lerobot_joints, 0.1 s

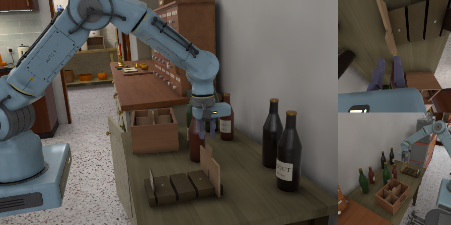R joints 28 43 27 92 -40 60 -97, 606 -99 161, 0 0 -100, -100 1 0, 21. Torso joints 504. Base. Camera 347 -888 467, 19 94 -27, 98 -21 -6
{"j1.pos": 27.7, "j2.pos": 42.7, "j3.pos": 27.3, "j4.pos": 92.3, "j5.pos": -39.7, "j6.pos": 59.6, "j7.pos": -97.0, "grip.pos": 29, "t1.pos": 504.0, "forward.pos": 0.0, "left.pos": 0.0, "turn_left.pos": 0.0}

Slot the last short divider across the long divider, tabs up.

{"j1.pos": 27.9, "j2.pos": 43.0, "j3.pos": 27.2, "j4.pos": 92.1, "j5.pos": -39.7, "j6.pos": 59.5, "j7.pos": -97.2, "grip.pos": 29, "t1.pos": 504.1, "forward.pos": 0.0, "left.pos": 0.0, "turn_left.pos": 0.0}
